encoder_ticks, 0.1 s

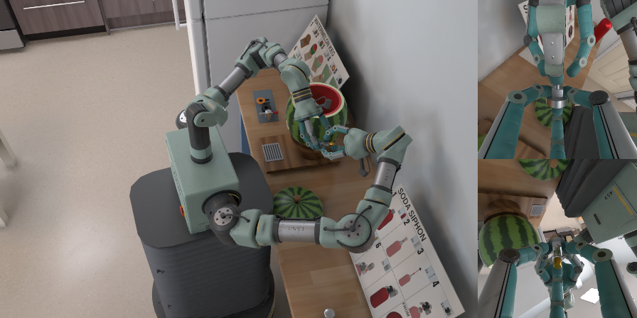R joints 107 37 -78 83 -64 113 46, 417 -82 1123, -46 66 -59, -74 8 67, 33, tips 0 -25 146, 21 12 146, -21 12 146. L joints 108 32 -71 115 -88 71 -50, 396 -49 1101, 8 -74 -67, -54 -59 60, 18, tips 0 16 146, 15 -8 145, -16 -9 146. Torso joints 226. Base. Camera -138 -994 2286, 18 62 -76, 95 -30 -3
3269,2466,1157,2987,1320,3336,2568,33,0,-25,146,21,12,146,-21,12,146,3275,2412,1241,3357,1051,2851,1484,18,0,16,146,15,-8,145,-16,-9,146,226,0,0,2048

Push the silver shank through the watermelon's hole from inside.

3289,2462,1144,2932,1298,3401,2513,33,0,-24,146,21,12,146,-22,12,146,3276,2412,1241,3357,1051,2850,1484,3,0,2,139,-2,-2,136,3,4,134,226,0,0,2048
